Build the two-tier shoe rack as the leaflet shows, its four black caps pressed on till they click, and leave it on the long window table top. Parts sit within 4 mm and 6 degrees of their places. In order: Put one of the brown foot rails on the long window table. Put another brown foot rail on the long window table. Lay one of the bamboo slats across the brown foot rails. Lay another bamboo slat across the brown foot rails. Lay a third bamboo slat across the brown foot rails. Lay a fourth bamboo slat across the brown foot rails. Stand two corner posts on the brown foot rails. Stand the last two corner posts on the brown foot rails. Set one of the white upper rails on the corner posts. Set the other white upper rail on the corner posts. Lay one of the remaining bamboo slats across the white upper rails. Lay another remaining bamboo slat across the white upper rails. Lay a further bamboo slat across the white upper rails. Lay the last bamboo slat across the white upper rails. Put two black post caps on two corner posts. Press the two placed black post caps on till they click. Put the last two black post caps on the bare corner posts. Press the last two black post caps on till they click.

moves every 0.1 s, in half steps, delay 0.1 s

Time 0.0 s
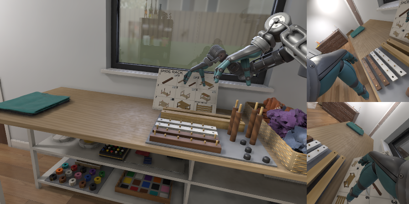C518 R569554522500600500403500525096t515488623i521606624m504606625r487607622e666534563 L576528417499600500597501475096t515512623i521394624m504394625r487393622e635527340

hold
R500496500 L500496500
R500488500e500488500 L500488500e500488500
R500476500e500476500 L500476500e500476500
R500464500e500464500 L500464500e501464498
R500456500e500458500 L500456500e497458501
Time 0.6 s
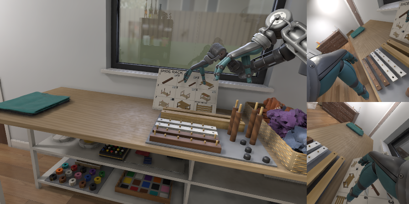C518 R569550522500600500403500525096t515488623i521606624m504606625r487607622e666532563 L576525417499600500597501475096t515512623i521394624m504394625r487393622e635524340

R500446500e497452501 L500446500e494454503
R499448502e497454501 L500450500e496456503
R499454502e498458499 L500454500e499458502
R500462500e501460498 L500462500e503458499
R501460498e500458500 L500460500e501456498
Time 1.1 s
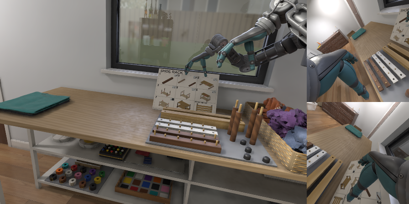C518 R569538522500600500403500525096t515488623i521606624m504606625r487607622e666521563 L576513417499600500597501475096t515512623i521394624m504394625r487393622e634513341

R500458500e500458500 L500458500e500458500
R500458500e500458500 L500456500e499458502
R500458500e500456500 L499456502e500458500
R500458500e500456500 L500456500e500456500
R499456502e500456500 L500456500e500456500
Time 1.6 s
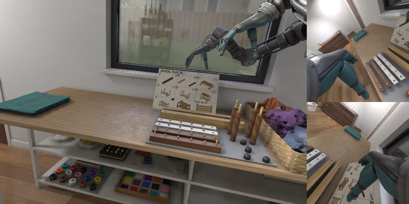C518 R569527522500600500403500525096t515488623i521606624m504606625r487607622e666510563 L576502417499600500597501475096t515512623i521394624m504394625r487393622e634502341

R500456500e500456500 L500458500e500456500
R500458500e500458500 L500460500e501458498
R500460500e500460500 L500460500e501458498
R500462500e500460500 L500460500e500460500
R500460500e500460500 L500460500e500460500
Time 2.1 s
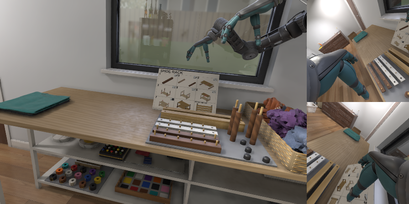C518 R569516522500600500403500525096t515488623i521606624m504606625r487607622e666499563 L576491417499600500597501475096t515512623i521394624m504394625r487393622e634491341

R500460500e500460500 L500462500e502460501
R500464500e503460499 L500464500e504460497
R500474500e504464500 L500472500e506464497
R500486500e504478500 L500484500e505478498
hold
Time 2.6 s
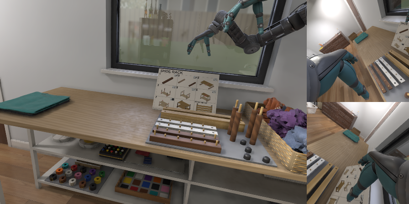C518 R569508522500600500403500525096t515488623i521606624m504606625r487607622e666489563 L576482417499600500597501475096t515512623i521394624m504394625r487393622e634481340

hold
hold
hold
hold
B501500501
B503500505
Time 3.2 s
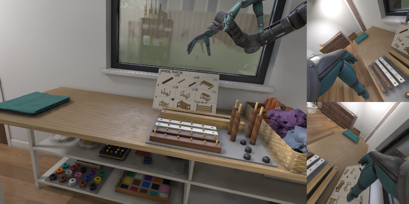C518 R569507522500600500403500525096t515488623i521606624m504606625r487607622e666488563 L576482417499600500597501475096t515512623i521394624m504394625r487393622e635480340

B507500511
B512500517
B517500523
B521500529
B526499535
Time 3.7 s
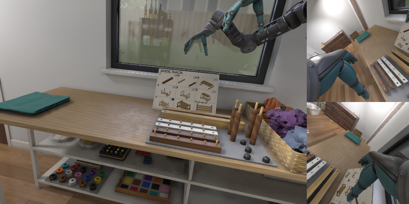C518 R560507516500600500402500520096t515488623i521606624m504606625r487607622e652488562 L573482411499600500598501481096t515512623i521394624m504394625r487393622e636480337

B530498540
R499498502 B535498545
B539496550
B544494555
B549491559
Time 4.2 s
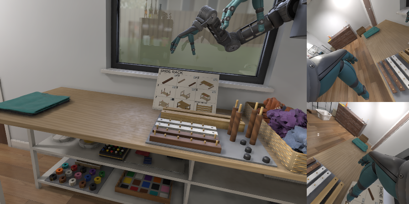C518 R538507499500600500400500506096t515488623i521606624m504606625r487607622e626488558 L565482397499600500600501494096t515512623i521394624m504394625r487393622e638480333

B553488563
B556485566
B559482570
B562477573
B565472576
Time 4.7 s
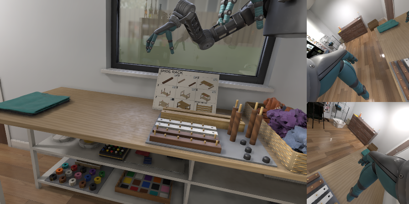C518 R505507471500600500401500483096t515488623i521606624m504606625r487607622e577488549 L555482378499600500599501517096t515512623i521394624m504394625r487393622e639480332

B566468577
B566463579
B565458580
B564454582
B562451582
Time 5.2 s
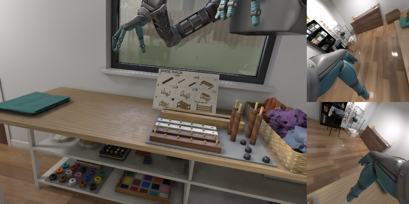C518 R469507434500600500411500454096t515488623i521606624m504606625r487607622e509488528 L545482361499600500589501546096t515512623i521394624m504394625r487393622e639480344

B558447582
B554444581
B550442580
B545441578
B540441576
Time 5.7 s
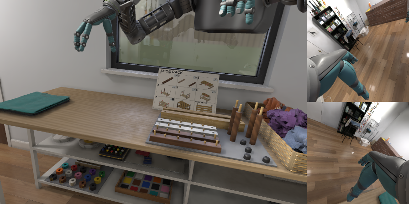C518 R450507405500600500426500433096t515488623i521606624m504606625r487607622e469488509 L542482354499600499574501568096t515512623i521394624m504394625r487393622e638480361

B535442574
B530444571
B525446568
B521449565
B517452561
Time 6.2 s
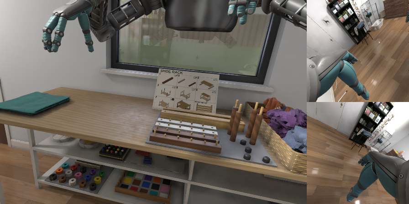C518 R441507381500600500446500416096t515488623i521606624m504606625r487607622e432488487 L543482355500600499554501584096t515512623i521394624m504394625r487393622e634480387

B513456557
B510460552
B507464547
B505468542
B504473537
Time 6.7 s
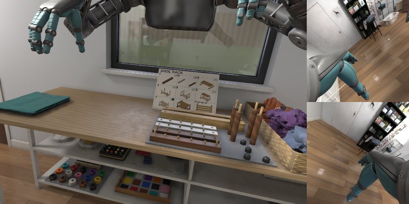C518 R442507367500600500463500407096t515488623i521606624m504606625r487607622e413488469 L547482362500600499536501593096t515512623i521394624m504394625r487393622e630480411

L501500498 B503478531
B501482525
B501486520
B501491514
B500495508
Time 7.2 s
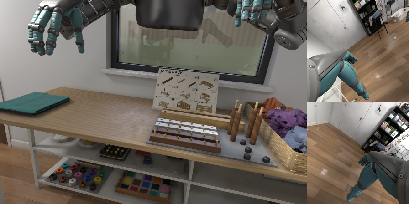C518 R445507362500600500474500404096t515488623i521606624m504606625r487607622e405488459 L551482367500600499526501597096t515512623i521394624m504394625r487393622e628480425

hold
hold
hold
hold
hold
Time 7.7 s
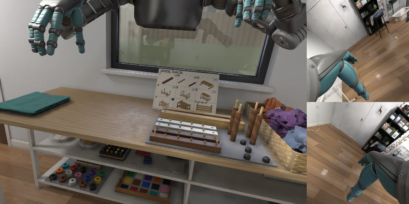C518 R446507361500600500475500403096t515488623i521606624m504606625r487607622e405488458 L551482368500600499525501597096t515512623i521394624m504394625r487393622e628480427

hold
R512500511t500510501i500490501m500489500r500489500 L503506511t500490501i500510501m500511500r500511500
R527506526t500512501i500488501m500488500r500488500 L506520519t500489501i500512501m500512500r500512500
R544532545t500514501i500487500m500488500r500489500 L508554523t500486501i500513500m500512500r500512500
R554560555t500512500i500489500m500488500r500488500 L508586518t500488500i500511500m500512500r500512500
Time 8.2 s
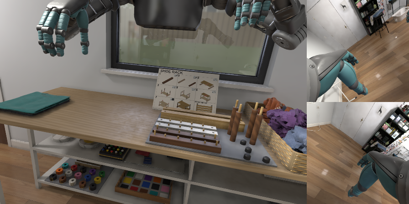C518 R449508364500600499475500403082t515498624i521594625m504596625r488596622e405489459 L552485370500600499525501597082t515502624i521406625m504404625r488404622e629481429

R562578562t500512500i500488500m500488500r500488500 L507606520t500488500i500512500m500512500r500512500
R564578562t500512500i500488500m500488500r500488500 L507610520t500488500i500512500m500512500r500512500
R563578560500498500500t500505500i500497500m500499500r500494500 L509610525t500494500i500503500m500501500r500506500
R562580562t501523497i500488499m500494499r500495500 L509608533500498500500t501477497i500512499m500506499r500505500
R564580562t500502500i500498500m500496500e518532533 L513604539t500498500i500502500m500504500
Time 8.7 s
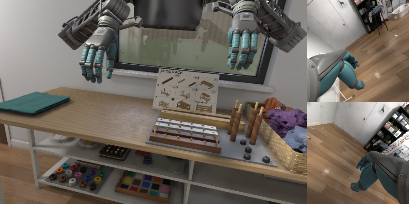C518 R465527379500600499476499403052t515514625i521580625m504582625r488581622e408499468 L554512376500600499525500597052t515486625i521420625m504418625r488420622e637483443

R564578562t501511498i500491499m500493499e519530531 L513604543t501489498i500509499m500507499
R563578560t499492500i500503500m500499500 L513602546t499508501i500497500m500501500
R562580562t500494500 L514600549
R562580562 L516598550
R562578562t500497501 L515598552t500503500
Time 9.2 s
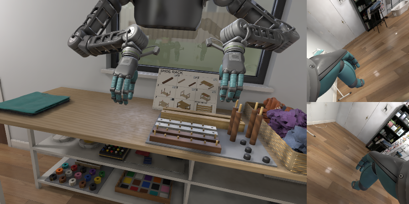C518 R481548395500600499475500403044t515518624i521576625m504577625r488578622e414507476 L557538387500600499524501597044t515482624i521424625m504423625r488422622e641484458

R564578562 L516598554
R562578562e534526526 L515598556499498502500
R562580562500498500500 L516596559
R560578561 L514594558
R561580563 L517594557e487516548
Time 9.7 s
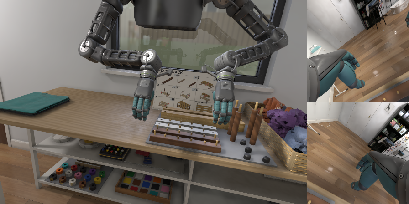C518 R497568411500600499476499403046t515516625i521577625m504578625r488578622e423515484 L561563401500600499524501597046t515484624i521423625m504423625r488422622e641487472

R564578562 L517594557
R561576559 L516592550
R554568555e545514518 L512586545
R540554543 L508568532
R528538527 L506546519
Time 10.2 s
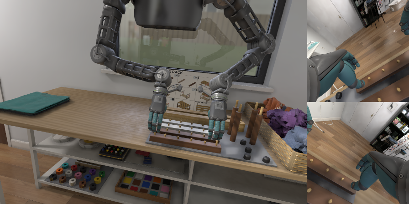C518 R512587426500600500476499403046t515516625i521577625m504578625r488578622e436520491 L565586414500600499524501597046t515484624i521423625m504423625r488422622e636492484

R516520513 L502524508
hold
hold
hold
hold
hold
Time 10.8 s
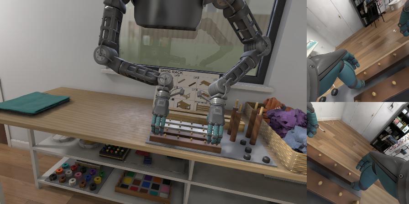C518 R514590429500600499476500403046t515516625i521577625m504578625r488578622e439521492 L565590416500600499524501597046t515484624i521423625m504423625r488422622e633495487

L501500498
L501500498
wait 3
R502522496t500504499i500499500r500499500 L502520496t500496500i500501500r500501500
R501542494498500499500t500510499i500496500m500498500 L505540496t501489499i500505500m500502500
R501548494t500501500i500499500m500499500r500499500 L504548497t500495499i500502500m500501500
R501540498t500497500 L502540501t500503500i500499500
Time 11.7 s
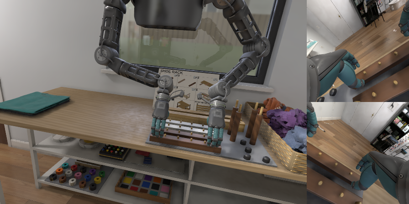C518 R515595428500600499476499403041t515520624i521576625m504577625r488578622e441521492 L566594415500600499524501597041t515480624i521425625m504423625r488422622e632497487

R501526498t500495500 L502528501t500506501
L498510499t500504501
R500500500t500499500
hold
Rt500505500i500496500m500496500r500495500 Lt500494500i500504501m500504501r500505500
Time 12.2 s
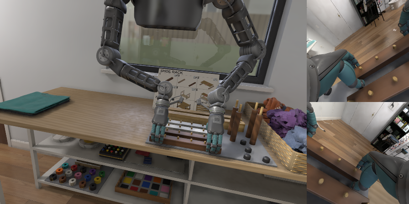C518 R515600428500600499476499403044t515517624i521576625m504576625r488577622e443521492 L566600415500600499524501597044t515483625i521424625m504424625r488423622e629499488

hold
Ri500496500m500496500r500495500 Lt500495500i500505500m500505500r500505500
Rt500503500i500496500m500496500r500495500 Lt500495500i500507500m500506500r500505500
Rt500503500i500496500m500496500r500495500 Lt500500499i500507500m500506500r500505500
Rt500499500i500501500m500496500r500494500 Lt500495499i500503499m500501499r500506500
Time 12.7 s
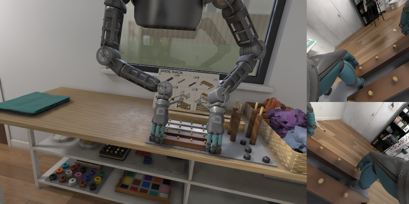C518 R515600428500600499476499403034t515521624i521571625m504571625r488570622e443521492 L566600415500600499524501597033t515478625i521430626m504430626r488429622e629499488

Rt500501500i500501500m500501500r500499500 Lt501485497i500505498m500501499r500501499
Rt501509498i500496499m500499499r500498499 Lt502476494i500508497m500503498r500502499
Rt501518496i500491498m500497499r500496499 Lt502476493i500510497m500505498r500503499
Rt502522494i500488497m500494498r500496499 Li499512497m500507498r500503499
Rt502521495 Lt502478494
Rr501495499
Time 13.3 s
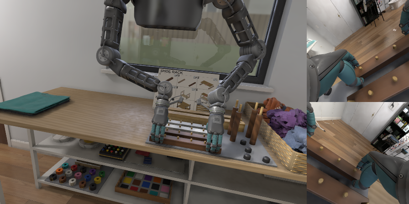C518 R515600428500600499476499403031t515523624i521569625m504569625r487569622e443521492 L566600415500600499524501597031t515476624i521430625m504430625r487430622e629499488

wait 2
R500496500 L500494500
R499474502e488498498 L500474500500502500500
R499448506500504500500e480498503 L496448500500504500500e531472485
R490428526500514500500e478500520 L482428499500514500500e541462470
R480426548500526500500 L466426504500526500500e541462459
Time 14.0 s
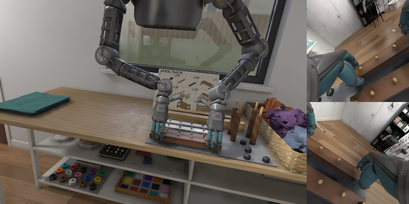C518 R514595428500600499476499403031t515523624i522569625m504569625r488569622e441521491 L566595415500600499525501597031t515476624i521430625m504430625r487430621e632496486

R475446566500536500500 L452446508500534500500e527474451
R475474571500540500500 L446472507500538500500
R477492572500540500500 L442490507500538500500
R478498570501540503500 L440498510501538503500
R480500569501540503500 L437500511501538503500
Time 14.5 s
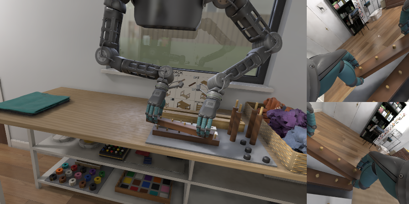C518 R509584444501600498449499414031t515523624i522569625m504569625r488569622e438522504 L554583417500600499552501586031t515476624i521430625m504430625r487430621e638492475

R484500567500540500500 L437500511500540500500
R485500565500540500500e517498544 L435500514500540500500
R484500562500540500500e517498539 L431500517502540501500
R488500559500540500500 L431498517502538501500
R491500559500540500500e531492556 L430498519500538500500
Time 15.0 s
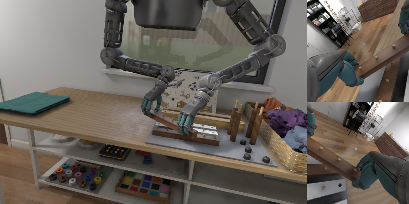C518 R504584461500600499423499437031t515523624i522569625m504569625r488569622e442521517 L537584420499600499578501562031t515476624i521430625m504430625r487430621e634495462

R491500557502540501500e539488565 L427498524499538502500
R494500556502540501500 L428500527501538503500
R492500552499540502500 L426500527502540501500
R494500549499540502500 L426498527502540501500
R493500546500540500500 L424500531500538500500
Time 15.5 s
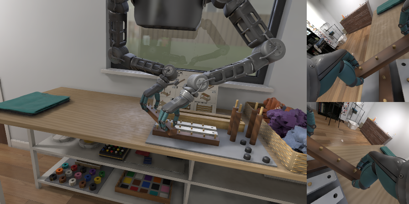C518 R501584475499600499405499468031t515523624i522569625m504569625r488569622e450519531 L519584426499600500595501532031t515476624i520430625m504430625r487430621e624501449

R496504544500538500500 L426504535500538500500
R495516543500538500500 L424516538502538501500
R495530538500540500500 L426530539502538501500
R494540536502538501500 L428540540500538500500
R496542532502536501500 L432542540500534500500
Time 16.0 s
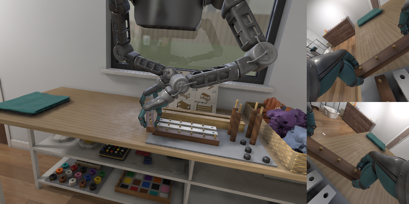C518 R500587487499600499400499502031t515523624i521569625m504569625r488569622e456515539 L499587435499600501600501498031t515476624i520430625m504430625r487430621e608506438

R497536521500528500500e518498501 L449534531500526500500
R499526513500520500500 L465522522502518501500
L483510511500510500500
R500504500
hold
